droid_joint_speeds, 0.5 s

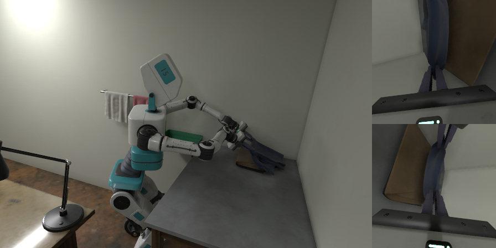R joints 83 12 -85 74 -150 61 -8, 731 4 122, 85 12 -52, 53 -18 83, 7. L joints 107 20 -129 63 -113 27 -27, 804 177 120, 83 -8 -56, -55 11 -83, 11. Torso joints 239. Base. Camera 143 -1327 751, 9 94 -32, 100 -8 6

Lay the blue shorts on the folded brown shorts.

[-0.03, 0.01, -0.01, 0.09, 0.00, 0.07, 0.06, 0.96, -0.07, 0.13, 0.18, 0.12, -0.08, 0.14, -0.08, 0.95, 0.000, 0.000, 0.000, 0.000]
